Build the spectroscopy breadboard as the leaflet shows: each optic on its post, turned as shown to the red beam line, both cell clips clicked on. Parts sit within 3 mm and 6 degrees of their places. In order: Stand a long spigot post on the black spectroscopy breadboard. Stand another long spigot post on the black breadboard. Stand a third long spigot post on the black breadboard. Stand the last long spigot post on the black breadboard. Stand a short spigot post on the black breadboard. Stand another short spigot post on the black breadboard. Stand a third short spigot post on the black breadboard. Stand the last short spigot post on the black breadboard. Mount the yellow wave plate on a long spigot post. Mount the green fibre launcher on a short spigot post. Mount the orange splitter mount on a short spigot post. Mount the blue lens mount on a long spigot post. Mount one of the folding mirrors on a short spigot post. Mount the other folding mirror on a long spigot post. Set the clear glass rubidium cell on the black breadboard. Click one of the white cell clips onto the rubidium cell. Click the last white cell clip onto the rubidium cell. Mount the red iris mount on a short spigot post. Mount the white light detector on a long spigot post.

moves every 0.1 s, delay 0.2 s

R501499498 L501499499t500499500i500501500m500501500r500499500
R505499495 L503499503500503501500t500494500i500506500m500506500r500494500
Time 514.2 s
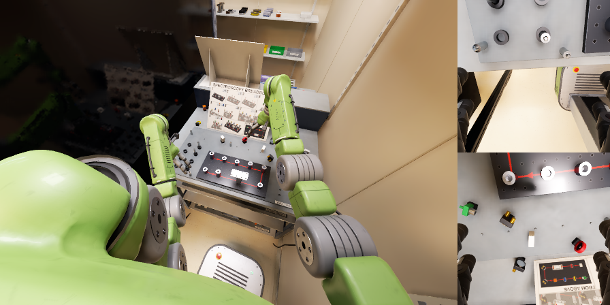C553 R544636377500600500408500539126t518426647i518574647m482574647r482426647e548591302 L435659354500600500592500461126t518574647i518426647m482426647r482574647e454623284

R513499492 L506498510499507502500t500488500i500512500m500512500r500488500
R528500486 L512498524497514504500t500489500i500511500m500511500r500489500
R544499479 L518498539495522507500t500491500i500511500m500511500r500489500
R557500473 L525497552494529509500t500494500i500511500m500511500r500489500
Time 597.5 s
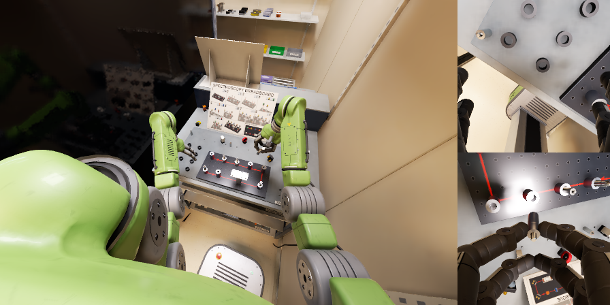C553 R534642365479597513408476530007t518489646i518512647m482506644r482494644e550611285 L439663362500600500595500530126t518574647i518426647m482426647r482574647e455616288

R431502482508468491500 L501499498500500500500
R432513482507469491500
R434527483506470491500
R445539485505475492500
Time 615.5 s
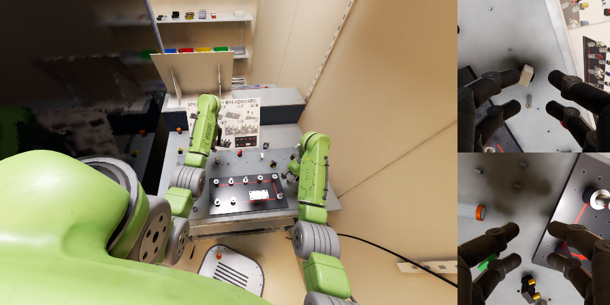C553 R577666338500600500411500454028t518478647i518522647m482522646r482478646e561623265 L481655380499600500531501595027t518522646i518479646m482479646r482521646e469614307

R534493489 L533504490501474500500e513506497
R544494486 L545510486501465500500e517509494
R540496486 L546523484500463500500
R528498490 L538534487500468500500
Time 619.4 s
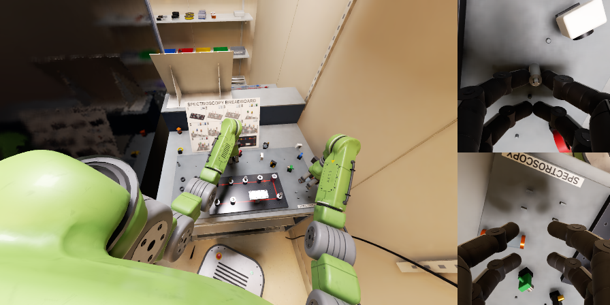C553 R597663332500600500411500454028t518478647i518522647m482522646r482478646e568621263 L504680373500600500465500594008t518513646i518490646m482493644r482506643e476629302

Lt500490496
hold
L501495498
L504487497
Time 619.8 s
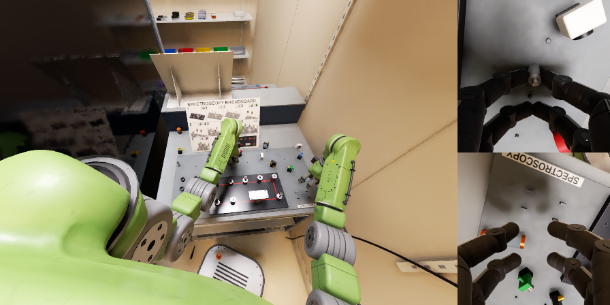C553 R597663332500600500411500454028t518478647i518522647m482522646r482478646e568621263 L504680373500600500465500594007t518512646i518489646m482493643r482505644e476629302

L512475490
L524463481
L537462471
L549472463
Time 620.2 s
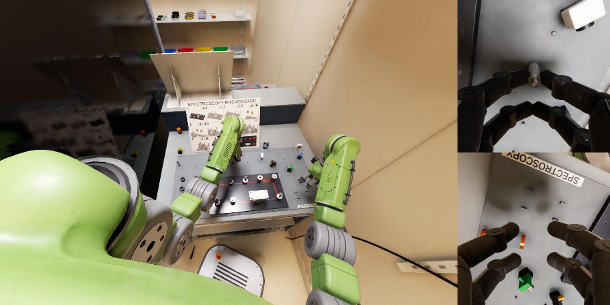C553 R597663332500600500411500454028t518478647i518522647m482522646r482478646e568621263 L510671369500600501465500594007t518512646i518489646m482493644r482505644e478626300

L554485459500500501500
L556494458
L551498462500500500500
L541499469
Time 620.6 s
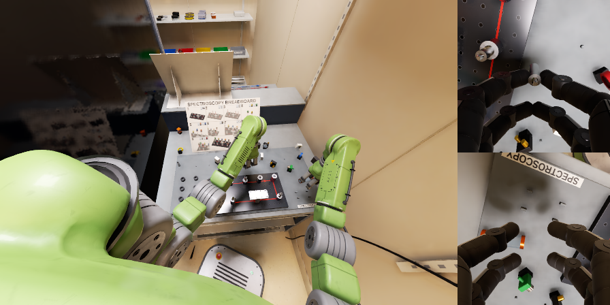C553 R597663332500600500411500454028t518478647i518522647m482522646r482478646e568621263 L531663354499600502465498594007t518512646i518489646m482493644r482505644e486624295

L527500478
L514503488500500499500
L504504495
hold
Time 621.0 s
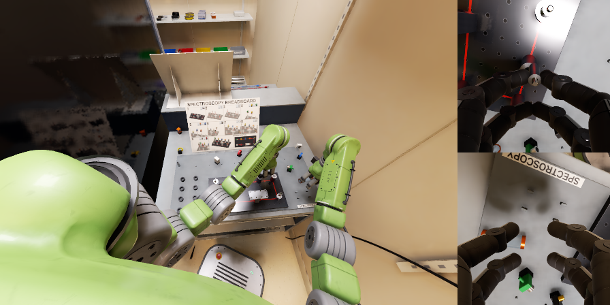C553 R597663332500600500411500454028t518478647i518522647m482522646r482478646e567621263 L543664344499600502465498594007t518512646i518489646m482493644r482505644e491625292

hold
hold
L501500499
L502500500
